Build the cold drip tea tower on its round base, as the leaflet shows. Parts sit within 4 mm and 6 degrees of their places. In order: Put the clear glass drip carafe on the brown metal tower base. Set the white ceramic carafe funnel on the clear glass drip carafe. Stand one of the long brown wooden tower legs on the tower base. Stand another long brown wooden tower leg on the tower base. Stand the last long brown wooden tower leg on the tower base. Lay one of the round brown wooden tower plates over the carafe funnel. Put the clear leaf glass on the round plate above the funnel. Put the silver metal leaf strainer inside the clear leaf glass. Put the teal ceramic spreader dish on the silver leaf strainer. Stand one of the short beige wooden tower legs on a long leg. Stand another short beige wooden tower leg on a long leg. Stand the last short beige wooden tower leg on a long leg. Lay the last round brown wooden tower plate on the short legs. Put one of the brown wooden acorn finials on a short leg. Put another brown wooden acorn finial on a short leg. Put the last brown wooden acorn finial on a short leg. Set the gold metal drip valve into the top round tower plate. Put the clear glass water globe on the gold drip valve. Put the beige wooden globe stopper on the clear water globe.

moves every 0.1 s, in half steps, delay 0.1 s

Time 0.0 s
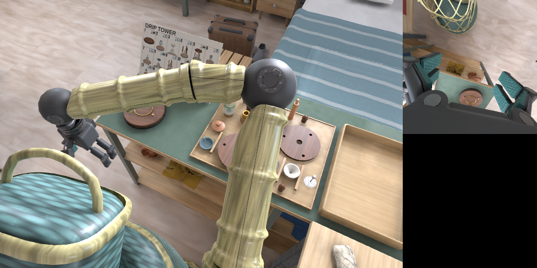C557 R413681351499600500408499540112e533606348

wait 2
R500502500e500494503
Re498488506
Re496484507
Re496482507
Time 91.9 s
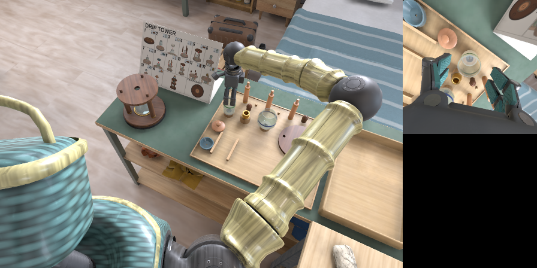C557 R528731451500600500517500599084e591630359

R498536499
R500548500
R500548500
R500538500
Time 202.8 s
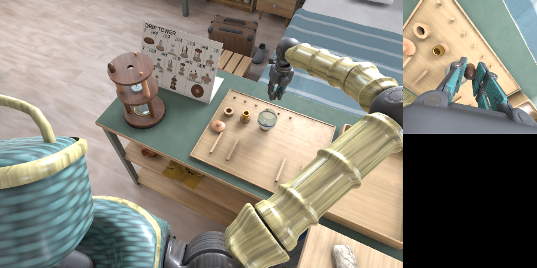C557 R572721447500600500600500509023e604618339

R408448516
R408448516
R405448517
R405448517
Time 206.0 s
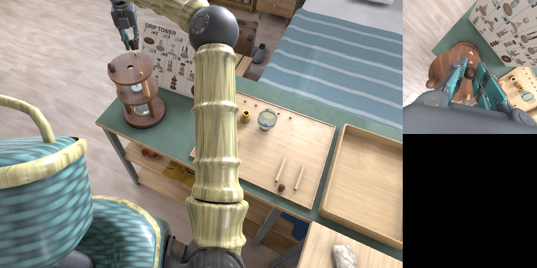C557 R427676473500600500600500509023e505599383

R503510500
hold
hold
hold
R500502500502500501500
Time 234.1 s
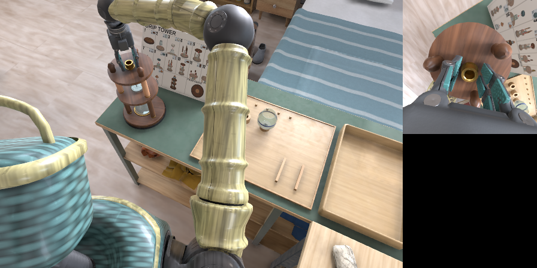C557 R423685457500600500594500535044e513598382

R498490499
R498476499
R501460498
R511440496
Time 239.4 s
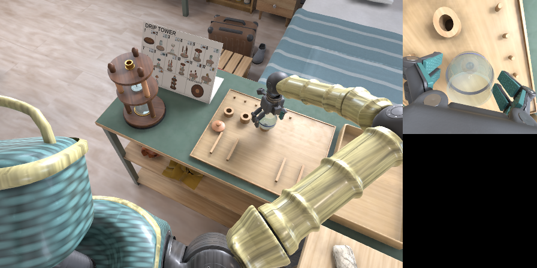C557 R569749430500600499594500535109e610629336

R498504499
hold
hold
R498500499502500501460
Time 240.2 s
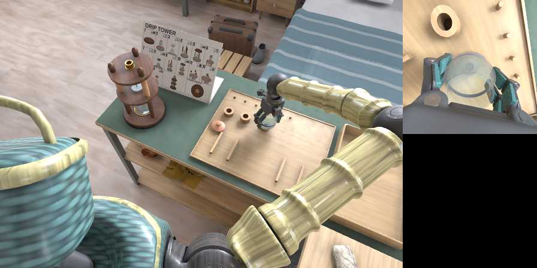C557 R569750430500600500594500535081e610630336

R498500499500500500490
R498500499500500500490
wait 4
R498494499
R498490499
R499476502
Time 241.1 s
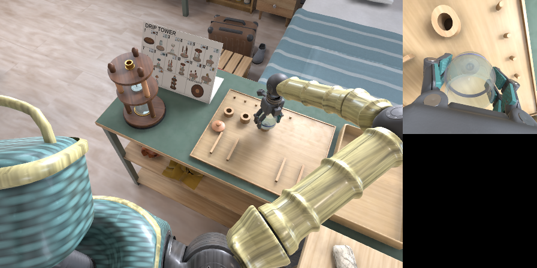C557 R569749430500600500594500535081e610629335

R497462500
R489444501
R476432503
R457424508
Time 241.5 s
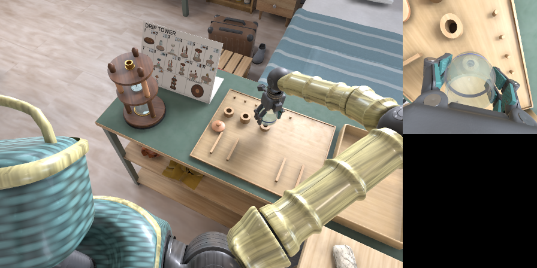C557 R568741430500600501594500535081e611627333

R436422511498500499500
R423422514
R417426514
R415428514
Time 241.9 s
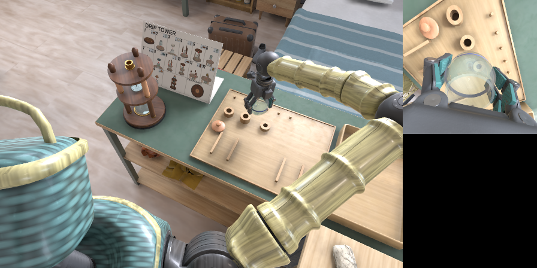C557 R551722433500600500594500535081e605616337

R415432514
R413432516
R412432515
R412434515
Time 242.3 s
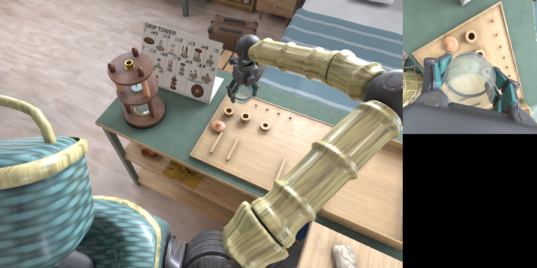C557 R532707437500600500594500535081e595607344

R412434515
R412434517
R412436515
R412436515
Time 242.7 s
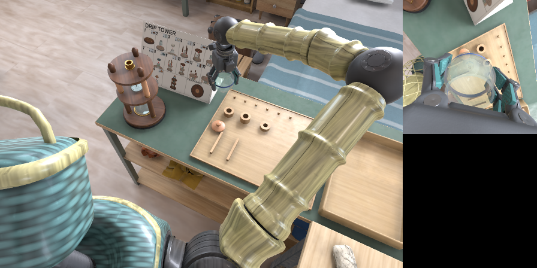C557 R513693440500600500594500535081e584598350

R412434515e446472530
R412434515
R412436515
R412436517
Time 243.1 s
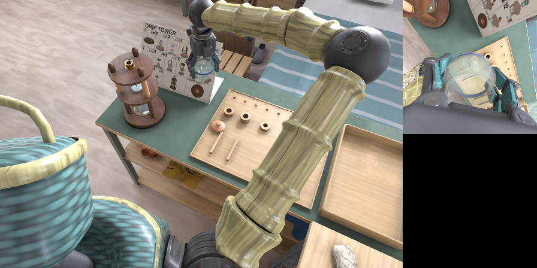C557 R493679444500600500594500535081e571591356

R411434516
R412434515
R412436515
R408440516
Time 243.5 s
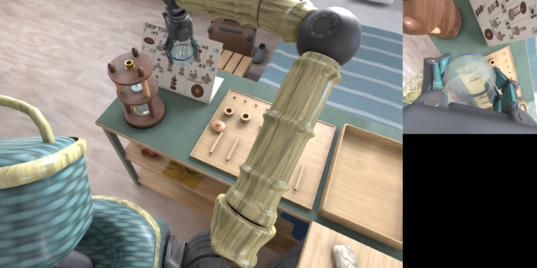C557 R474664447500600500594500535081e556585362

R405444517
R402452517
R399458517
R398470519
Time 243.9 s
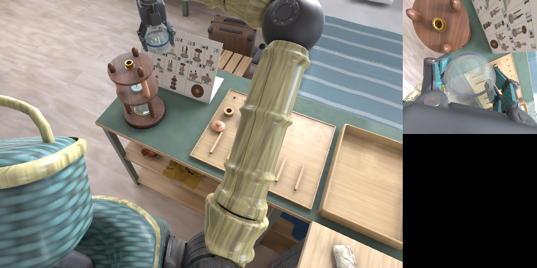C557 R455655451500600500594500535081e542582366

R395482519
R398500519
R405516517
R429534513
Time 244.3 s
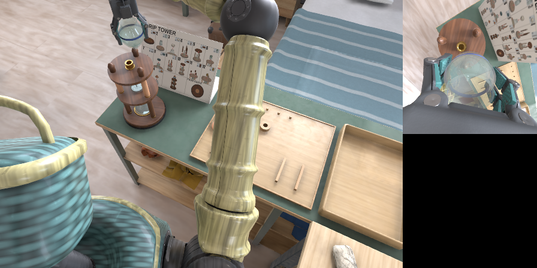C557 R430653455500600500594500535081e518584374

R454550508
R480554502
R497548500
R501538498
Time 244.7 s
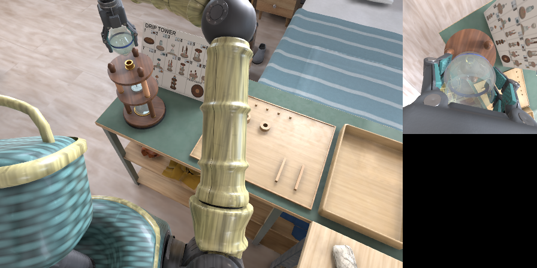C557 R423663456500600500594500535081e512588377

R498526499
R501516498
R501508498
hold
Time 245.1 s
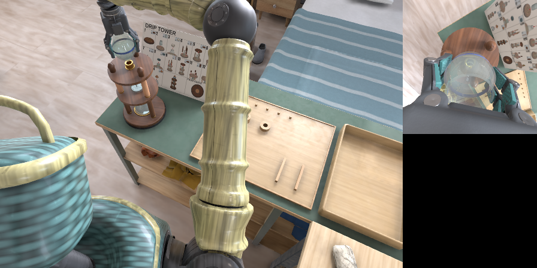C557 R423668456500600500594500535081e513590378

R500500500
hold
hold
R498502499
R498508499
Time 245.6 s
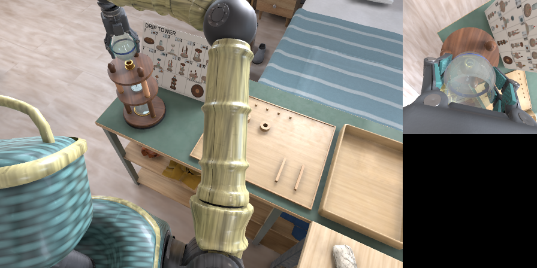C557 R424669456500600500594500535081e513591378

R500516500
R500520500
R500522500
R500520500
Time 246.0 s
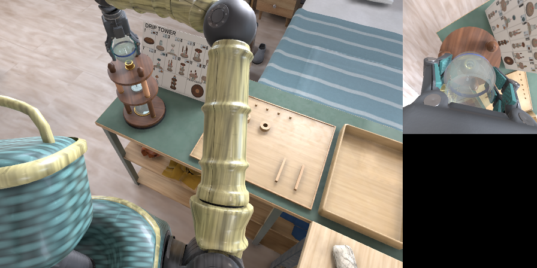C557 R423673456500600500594500535081e513592379

R500514500
R498508499
hold
hold
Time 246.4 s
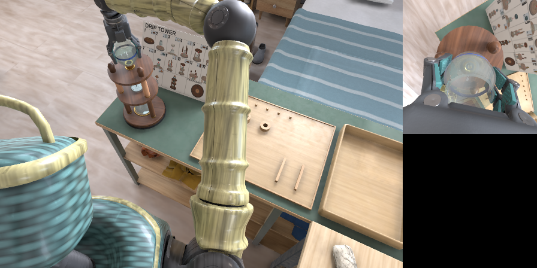C557 R423676457500600500594500535081e513593380

R500500500
hold
R500502500500500500514
hold
hold
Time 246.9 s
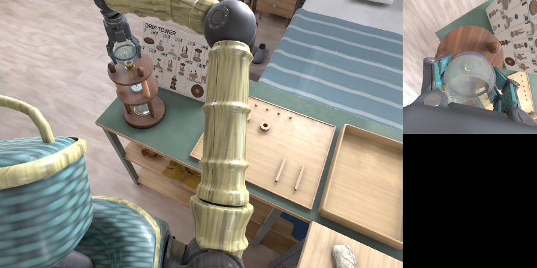C557 R423676457500600500594500535094e513593380

hold
R498498499
R498494499
R500488500
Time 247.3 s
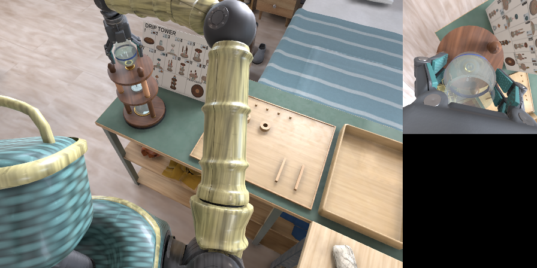C557 R423676456500600500594500535096e513593380

R500478500
R500464500
R500450500
R501440498
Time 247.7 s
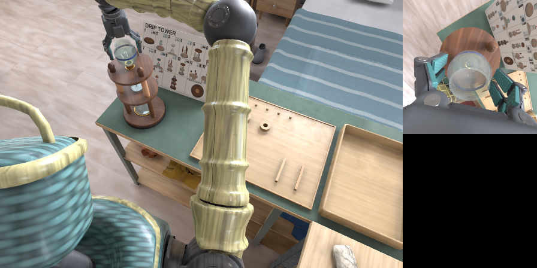C557 R423668457500600500594500535096e513591378

R504434495e494470482
R514432493498500499497e502468479
R539442488
R568460481500500500494
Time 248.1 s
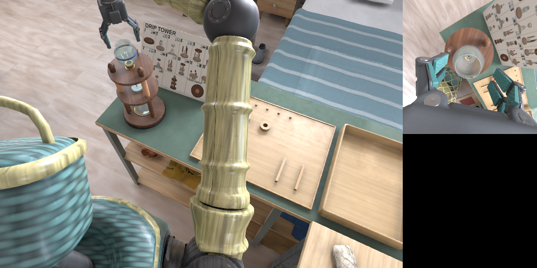C557 R427654455500600500594500535092e516584374

R590482477
R598500473500500500495
R597520472
R593536474498500499496
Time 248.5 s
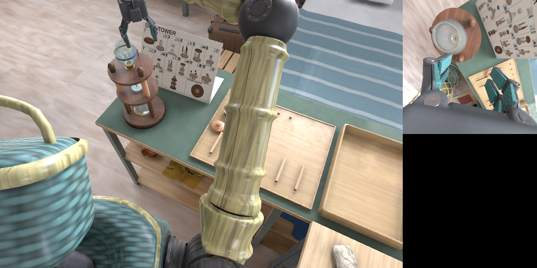C557 R448654449500600501594500535082e536581367

R590550474
R586558476498500499495
R582564477
R578568479500500500496
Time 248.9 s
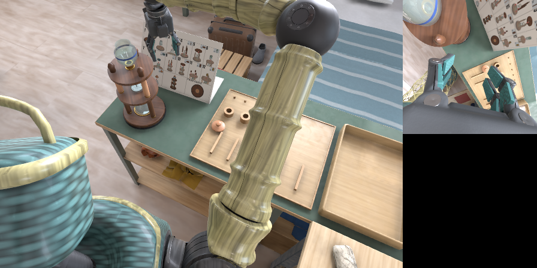C557 R468666444500600500594500535073e553585363

R576570478
R576570478498500499496
R576568478
R573568478500500500495
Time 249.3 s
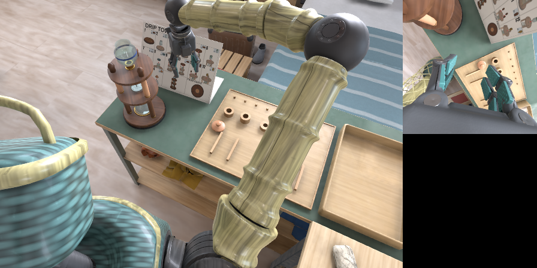C557 R485682439500600500594500535065e567591359

R576570478
R575572479500500500497
R571576481
R562580482500500500497
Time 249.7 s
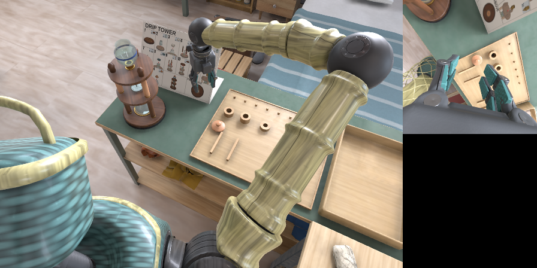C557 R501699435500600500594500535057e580598354

R554586483
R547592485
R536596491
R526596493
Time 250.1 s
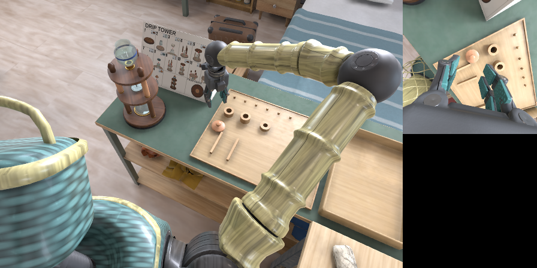C557 R512719432500600500594500535054e586607354

R518590494
R508580496
R503566497500500500500
R500554500
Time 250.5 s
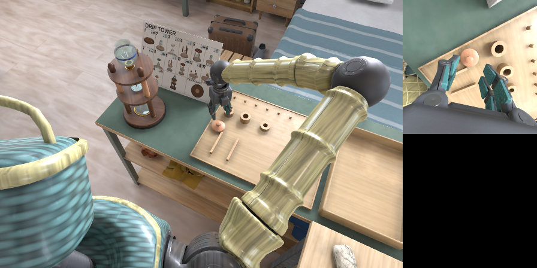C557 R515737431500600500594500535054e586615358

R500540500
R498526499
R498514499
R500508500
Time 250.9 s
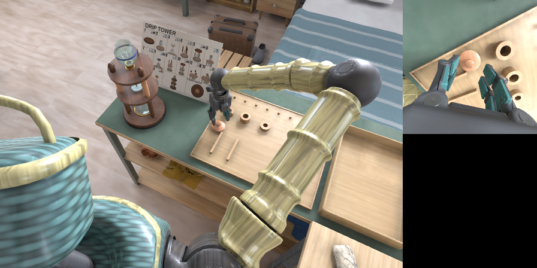C557 R515744431500600500594500535054e585618360

hold
hold
hold
R497504500
R497512500
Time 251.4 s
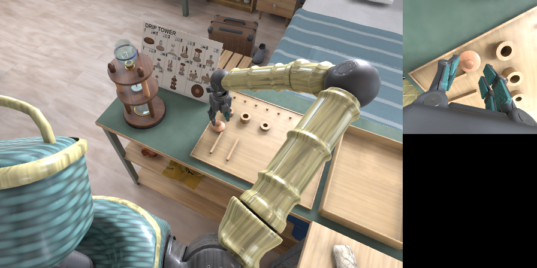C557 R515745431500600500594500535054e585619361

R497526500
R500536500
R500536500
R498530499
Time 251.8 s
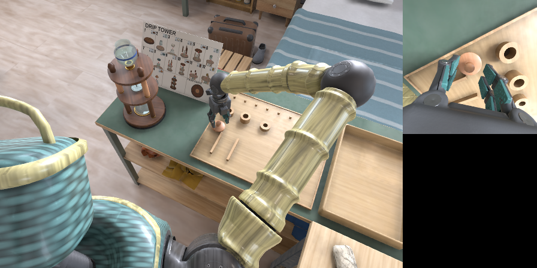C557 R515751431500600500594500535054e583622363

R498520499
R500510500
hold
R498500499
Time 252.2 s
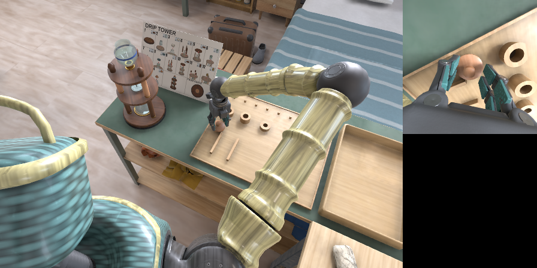C557 R515755431500600500594500535054e583624364

R497500500500500500460
R499500502500500500460
R500498500500500500460
R500498500500500500470
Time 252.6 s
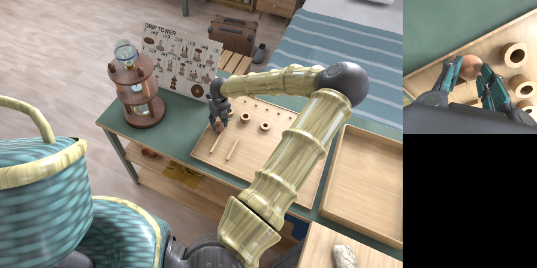C557 R515755431500600500594500535020e583624364

hold
R498500499
hold
hold
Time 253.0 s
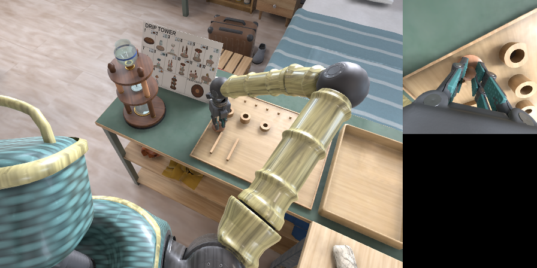C557 R515755431500600500594500535020e583624364

hold
R500494500
R500488500
R498474499
R498456499
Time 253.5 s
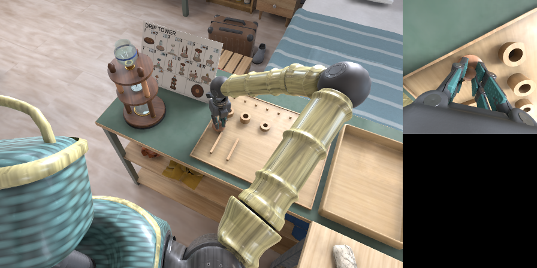C557 R515752431500600500594500535020e583622363

R497432500
R496416499
R494402500
R490396502
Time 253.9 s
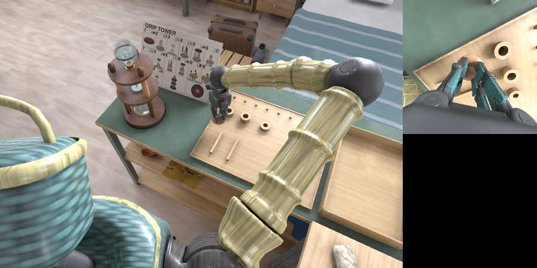C557 R514735431500600500594500535020e586614357

R487392502
R485394503
R479394506
R474394507
